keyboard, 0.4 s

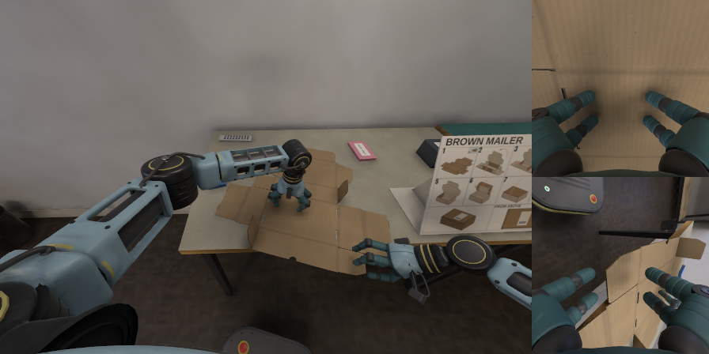R 263 541 193, -69 70 19, -68 -71 19, 60, tips 19 -38 120, 19 38 120, -19 38 120, -19 -39 120. L 79 547 394, 0 100 0, 97 0 -26, 59, tips 19 38 120, 19 -38 120, -19 -38 120, -19 39 120. Base. Camera 553, 0 72 69, 100 0 0

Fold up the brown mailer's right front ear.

R> a12 w3 L> thumb 0 2 0 middle 0 -2 1 ring 0 -2 1
